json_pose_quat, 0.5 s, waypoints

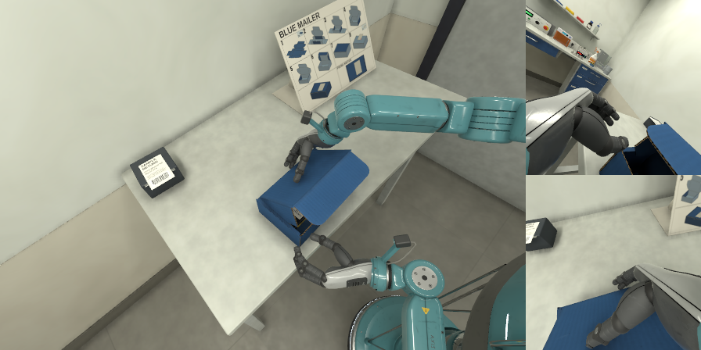R 620 -13 112, 0 72 -70, 68 -51 -53, 96, tips 17 -9 124, 21 102 126, 4 102 125. L 464 130 113, 98 -11 -19, -11 -99 -2, 33, tips 15 -22 124, 21 -71 126, 4 -70 125. Base. Camera 366 300 675, 45 -36 -82, -73 -68 -10
{"right": {"position": [0.620, -0.013, 0.112], "rotation": [0.364, -0.856, -0.339, -0.142], "gripper": 0.096, "thumb": [0.017, -0.009, 0.124], "index": [0.021, 0.102, 0.126], "middle": [0.004, 0.102, 0.125]}, "left": {"position": [0.464, 0.130, 0.113], "rotation": [0.030, 0.769, -0.050, 0.636], "gripper": 0.033, "thumb": [0.015, -0.022, 0.124], "index": [0.021, -0.071, 0.126], "middle": [0.004, -0.070, 0.125]}, "base": [0.000, 0.000, 0.000]}

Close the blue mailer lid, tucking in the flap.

{"right": {"position": [0.620, -0.013, 0.111], "rotation": [0.362, -0.856, -0.340, -0.142], "gripper": 0.094, "thumb": [0.012, -0.007, 0.124]}, "left": {"position": [0.422, 0.104, 0.147], "rotation": [-0.089, 0.736, -0.306, 0.597], "gripper": 0.034, "middle": [0.004, -0.071, 0.125]}}
